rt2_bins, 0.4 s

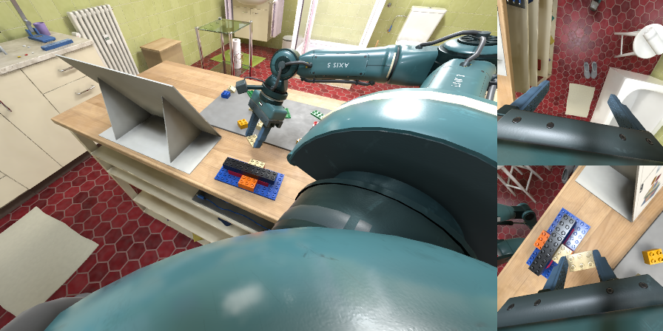R 354 -383 93, 15 34 -93, 92 -40 0, 47. L 611 239 317, 0 0 -100, -25 97 0, 110. Base. Head -48 49. Camera 81 -58 463, 44 -48 -76, -74 -67 0

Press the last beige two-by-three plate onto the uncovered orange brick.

0 108 159 128 128 128 185 169 128 128 128 128 128 128 0 128 128 128 128 128
